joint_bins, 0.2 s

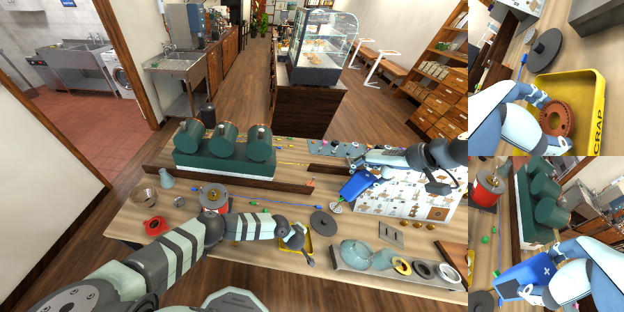R joints 170 50 12 108 28 -37 -76, 470 -302 1201, 0 -1 -100, 70 71 0, 35, tips 20 12 104, 19 61 105, 5 58 104, -8 32 49. L joints 53 -13 89 64 35 51 -84, 415 -210 821, -1 5 -100, -82 58 3, 52, tips 13 -6 104, 20 -70 105, 5 -71 105, -8 -36 47. Torso joints 829. Base. Head 10 45. Camera 135 10 1565, 69 13 -71, 17 -98 0

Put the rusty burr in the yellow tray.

128 128 128 128 128 128 128 63 128 128 128 128 128 128 128 128 128 128 128 128 128 127 125 125 124 125 127 117 128 128 128 128 128 128 128 128 128 128 128 128 128 128 128 128 128 128
